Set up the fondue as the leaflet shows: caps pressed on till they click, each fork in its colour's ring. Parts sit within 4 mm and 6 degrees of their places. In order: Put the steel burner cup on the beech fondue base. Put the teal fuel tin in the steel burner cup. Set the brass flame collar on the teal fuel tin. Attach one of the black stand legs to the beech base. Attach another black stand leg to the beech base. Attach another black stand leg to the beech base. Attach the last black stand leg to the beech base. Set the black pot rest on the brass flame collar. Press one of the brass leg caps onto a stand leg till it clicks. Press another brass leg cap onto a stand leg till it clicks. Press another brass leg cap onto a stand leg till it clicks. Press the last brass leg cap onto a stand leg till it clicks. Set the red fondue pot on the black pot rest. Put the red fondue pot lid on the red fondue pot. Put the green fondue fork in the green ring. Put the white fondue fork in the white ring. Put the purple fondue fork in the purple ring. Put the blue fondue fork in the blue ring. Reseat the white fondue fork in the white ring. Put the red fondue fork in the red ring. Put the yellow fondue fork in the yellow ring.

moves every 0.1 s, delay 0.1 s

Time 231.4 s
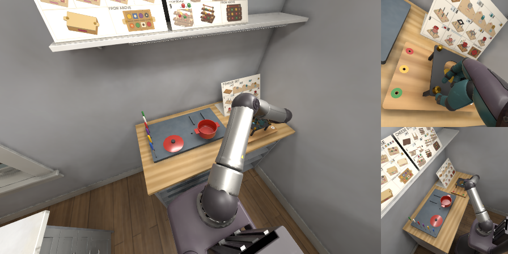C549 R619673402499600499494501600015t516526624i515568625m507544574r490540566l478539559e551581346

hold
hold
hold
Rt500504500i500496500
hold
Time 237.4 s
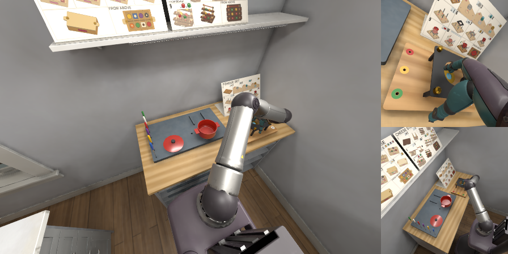C549 R618673402499600500494500600096t515488623i523604625m506606625r490540566l479539560e551580346

R462496492510506497500t500517501i500489500m500487500
R442494489515509495500t500516501m500487500
R432494486518511495500t500513500i501494498m500488500
R428496485519512495500t500514500i501492499m500488500e452461483
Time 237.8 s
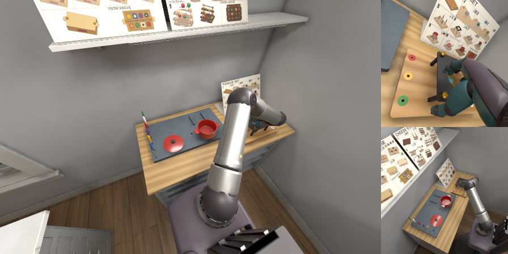C549 R609672401502600509499491600076t515503624i523593626m506595625r490540566l479539560e544572344

R426497484519513495500t500507500i500487500m500488500e448471487
R426497484518513494500t500506500i500487500m500489500e443482492
R427496484519513494500t500503500i500494500m500495500e438490495
R428496484519513494500t501500500i500500501m501500500e435499498
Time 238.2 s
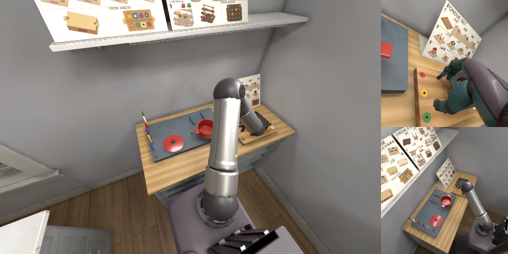C549 R586670398510595529511470595053t515513624i524581625m506581625r490540566l479539560e528562340

R428496484519513494500t501506500i500497500m500498500r500500499l500500499e431507498
R428497485520513494500t500501500i500498500m500498500l500501500
R428498485520513493500t500507499i500495499m500495499l500500499
R429500486520513493500t499499500i500499500m500499500l500500501
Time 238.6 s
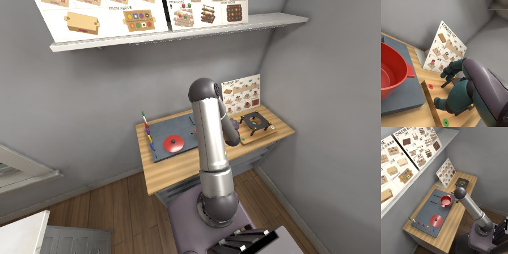C549 R563669395521586546521450584045t516518624i524577625m506578625r490540566l479539559e507562339

R429502486520513493500i500501500r500500501
R428506487521513494500
R428511487520512494500i500501500
R431519488519512495500t500499500
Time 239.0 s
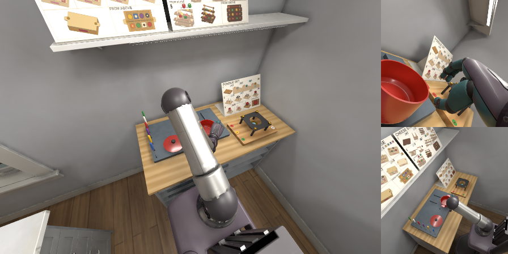C549 R541669391534573560527432568045t515517624i524577625m506577625r490540566l479539560e484570336

R437526489518511495500
R452533491514509496500
R469535493509506497500
R485527495
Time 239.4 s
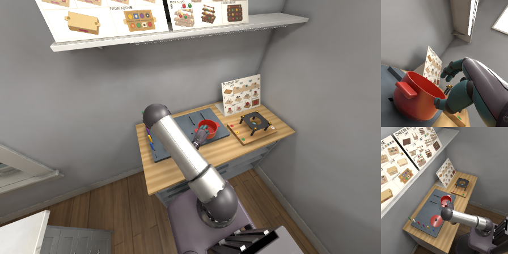C549 R521675388545558568530418549046t515516624i524578625m506577625r490540566l479539560e468584332

R494515497502502500500
hold
hold
R501500500
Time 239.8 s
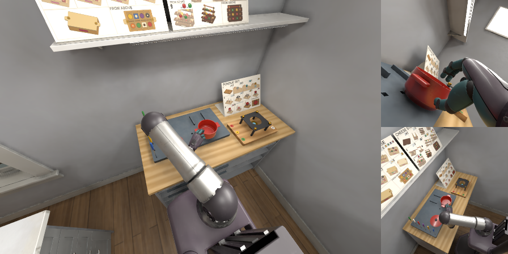C549 R517682387548554569530416545046t515516624i524578625m506577625r490540566l479539560e464593333

hold
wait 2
R502500500
R503500501
hold
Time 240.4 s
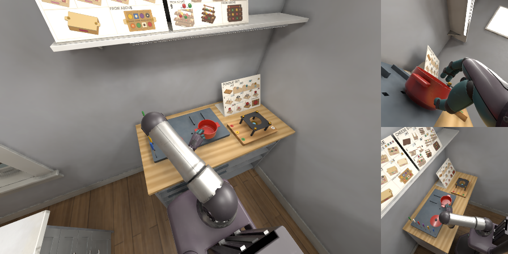C549 R517682387548554569531416545046t515516624i524578625m506577625r490540566l479539560e464593333

hold
hold
hold
R505503506t500505500i500495500m500495500
R509507512501500500500
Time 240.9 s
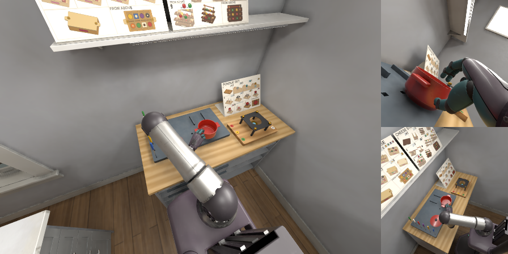C549 R517682388548554569531416545046t515516624i524577625m506577625r490540566l479539560e464593333

R512510516t500505500i500495500m500495500
R512511515t500504500i500495500m500495500
R509507510t500504500i500495500m500495500
Rt500504500i500495500m500495500
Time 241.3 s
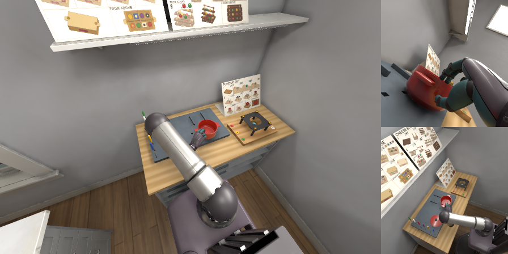C549 R520685392548554569530416544033t515522624i524571625m506570625r490540566l479539560e466596336

R503501501t500504500i500495500m500495500
Rt500504500i500495500m500495500
Rt500504500i500495500m500495500
Rt500504500i500495500m500495500
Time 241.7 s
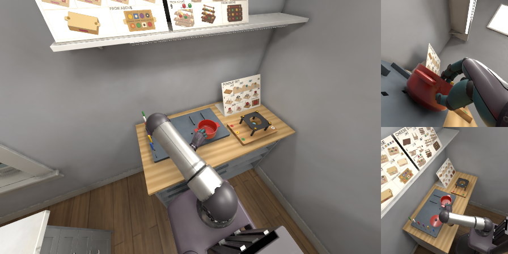C549 R521686393548554569530416544022t515527624i524564625m506564625r490540566l479539560e466598337

Rt500505500i500495500m500495500
Rt500499500i499500500m500495500
Rt500499500i500501500m500495500
Rm500495500
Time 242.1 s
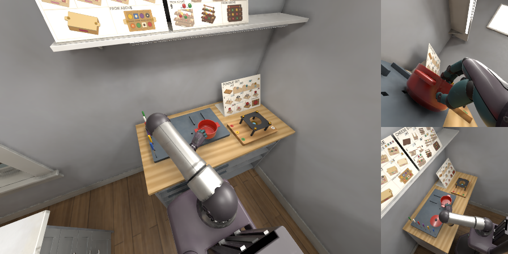C549 R521686393548554569531416544017t515529625i524562626m506559625r490540566l479539560e466598337

Rt500508499i500495499m500498499r500500499l500500499
Rt502519495i499489497m499494496r500500497l500500498
Rt503527491i498486496m499491494l501500497
Rm499490494r500500497
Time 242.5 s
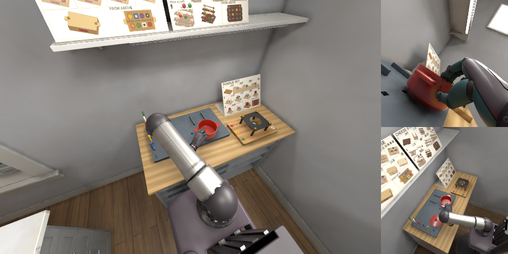C549 R521686393548554569531416544013t515531624i524561626m506556625r490540565l478539559e466598337

Rt503526490i497487495m499489494r500500497l501501497
R501499500501500500500t504524490i498488495m499487493r500500497
Rr500500497l500500498
Rm500487492r500500497l500500498
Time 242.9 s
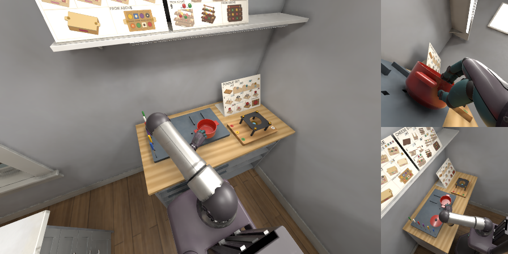C549 R521686393548555569531416545007t514535623i523558624m505556625r490540561l479540555e467597337

Rr500498498
hold
hold
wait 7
R502490500
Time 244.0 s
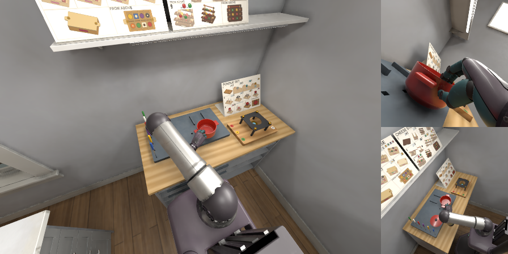C549 R521686393548555569532416545007t514535623i524558624m506556625r491538559l479540554e467597337

R504481500
R514470502
R527463503501501500500
R542461505502501500500
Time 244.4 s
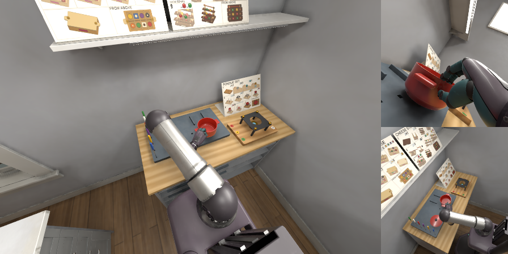C549 R523681393548555568532417545007t513534623i524557624m506556625r491538559l479540554e468593336

R555462507502502500500
R563466509
R567470510502502500500
R569473510502502500500
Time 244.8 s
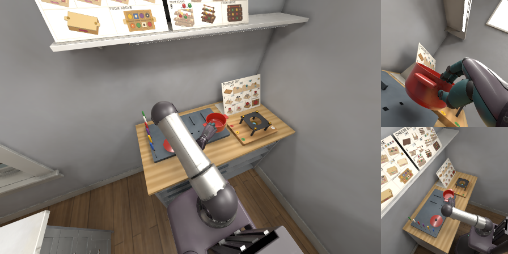C549 R537671396548556568533417545007t513534623i524557624m506556625r491538559l479540554e475584338

R570475510
R570476510502502500500
R570477510501502501500
R570478510
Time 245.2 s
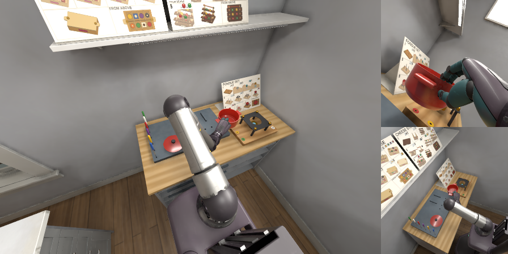C549 R561662400549556567535417544007t513534623i524557624m506556625r491538559l479540554e486581343

R571479510501502501500
R571481510
R571482510502502500500
R571485510502502500500
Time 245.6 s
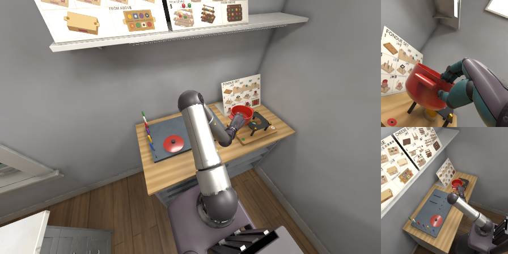C549 R584657404549558565537419544007t513534623i524557624m506556625r491538559l479540554e499578347

R571488510501502500500
R569494510501502500500
R564501509
R549512507502501500500
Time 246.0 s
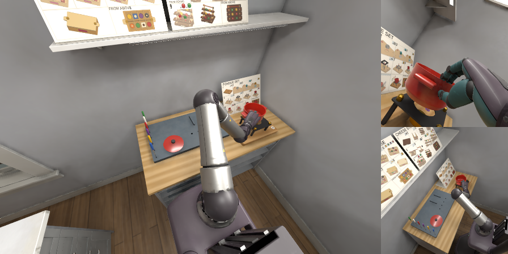C549 R606654407550559564539419544007t513535623i524557624m506556625r491538559l479540554e514580351

R534519505
R517517502
hold
hold
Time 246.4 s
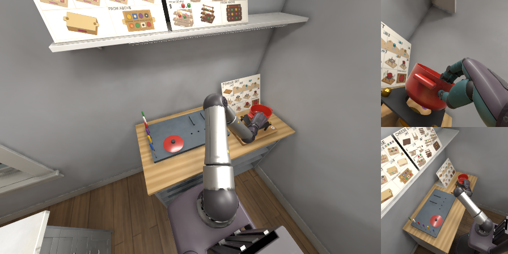C549 R617660409549559564540419543007t513535623i524557624m506556625r491538559l479540554e524587354

R499498499
hold
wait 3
R498496498
R497496497
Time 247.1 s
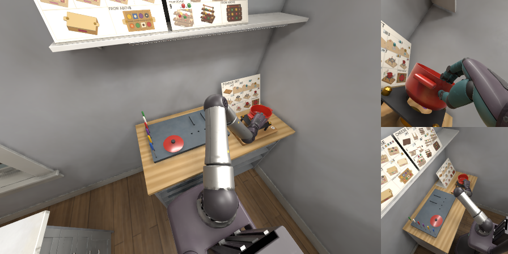C549 R617661410549559564540419543007t513535623i524557624m506556625r491538559l479540554e525588355

hold
hold
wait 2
R499498499
R499500499502501500500
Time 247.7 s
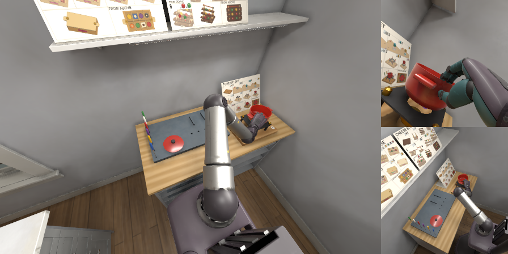C549 R617661409549559564540419543007t513535623i524557624m506556625r491538559l479540554e525588355

R499503499503501500500
R499504498504501500500
R499505498504501500500
R499505498504501500500e499508503
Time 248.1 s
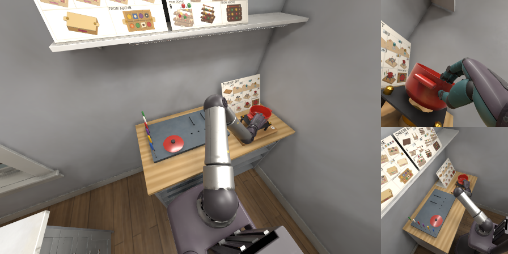C549 R617662409549559564542419542007t513535623i524557624m506556625r491538559l479540554e525589355

R499505499503501501500e498509503
R499505499
R499503499
R499503498
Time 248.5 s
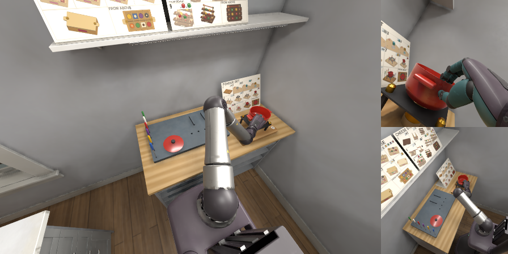C549 R617665410549558565543419540007t513535623i524557624m506556625r491538559l479540554e525591356

R499503498
R499503498
R499502498
R499502498
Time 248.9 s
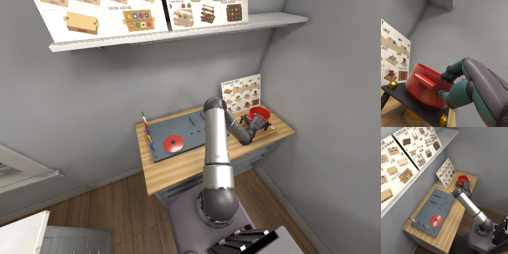C549 R617666410549559565544419540007t513535623i524557624m506556625r491538559l479540554e525592356

R499501498
hold
hold
R500501499500500500500t504516494i499493497m500491495
Rt501505499i500498500m500497499
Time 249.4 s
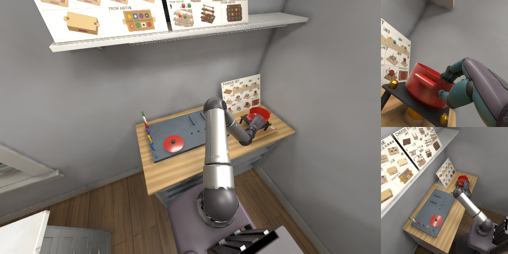C549 R617667410549558565543419540007t513535623i524558624m506556625r491538559l479540554e526593357

Rt500498500i500501500m500501500
Rt500496500i500503500m499503500
Rt500494500i500504499m499506499
Rt501480501i500518500m500519499r500501503l500500502
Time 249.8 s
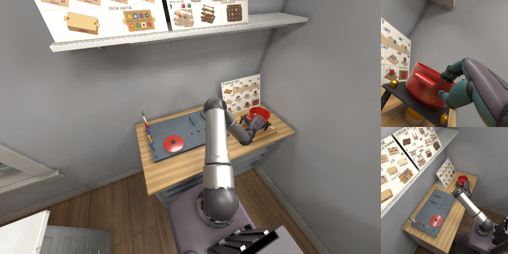C549 R617667410549559565544420540010t513534623i525560625m506559626r491538559l479540554e526593357

Rt502473501i499525500m500527499r500500503
Rt502482501i499518501m501519500
Rt501493500i499507500m501508500r499501504l500500502
hold
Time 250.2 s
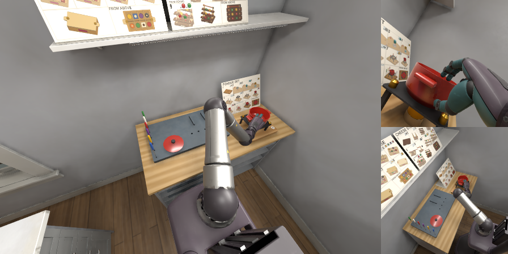C549 R617667410549558565544419540058t515510624i524583625m506583625r491538562l479540555e526594357

R500497499t500501500i500499500l500500502
R500487499l500500502
R498476498r500501501
R493469497499499500500
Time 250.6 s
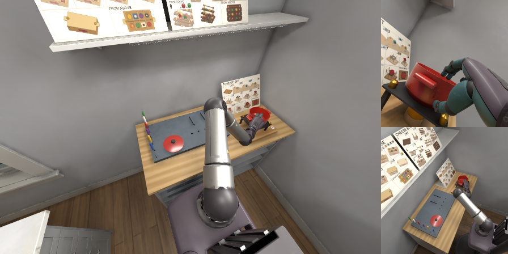C549 R617667410549558565544419540057t515511624i524583625m507583625r490540565l478540558e526593356

R484470496497497500500l501500501
R469475493494494500500
R455483490491490500500
R442491488489488501500l500499501
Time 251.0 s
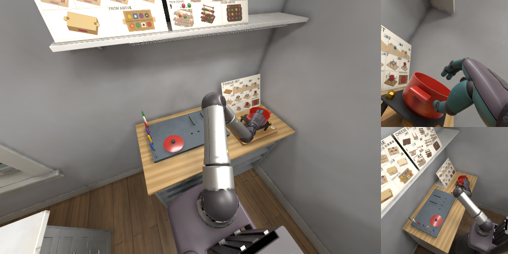C549 R613658409547560564542420543057t515511624i524583625m507583625r490540566l479540559e522584353

R435496487488486501500
R432501487487486501500
R431503486486485501500e466473478
R431505486486485501500
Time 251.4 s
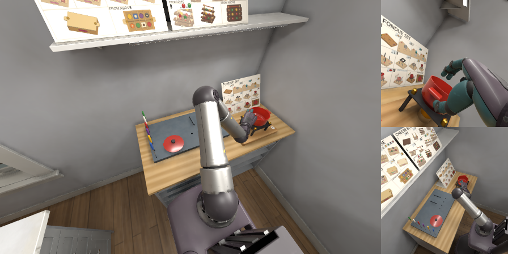C549 R593656406538568562536427558057t515511624i524583625m507583625r490540566l479539560e512573348

R431506486486485502500
R431508487486485502500
R431509487486486501500
R431509488487486501500
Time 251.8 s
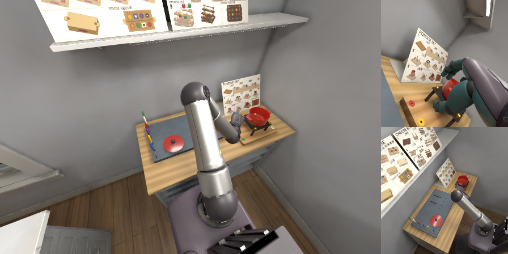C549 R571659401528578556526438574057t515511624i524583625m507583625r490540566l478539560e502565340

R431510487487486501500e476479470
R432510487487485502500e478480469
R432511487486485501500e480482469
R432511488486485501500e483482470
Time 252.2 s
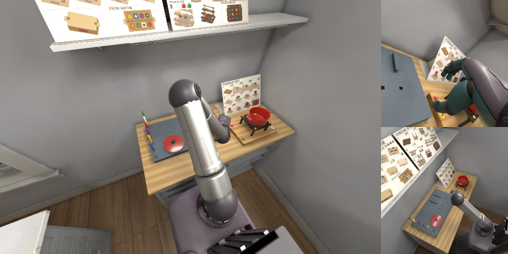C549 R548662397519586548514449585057t515511624i524583625m507583625r490540566l478539560e494558330

R432511488486486501500e486483471
R432512488486486501500e488485473
R432512488486486501500e490488475
R432513488487485502500
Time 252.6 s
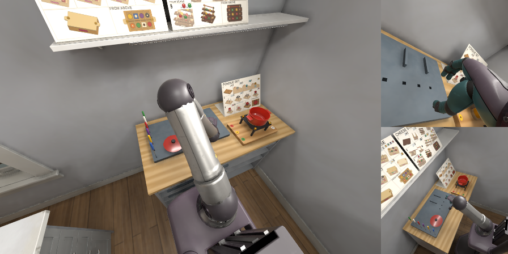C549 R526666393511592536500463593057t515511624i524583625m507583625r490540566l478539560e489553321

R432514488487485502500
R432515488487486502500
R432516488487486501500
R433517488487486501500
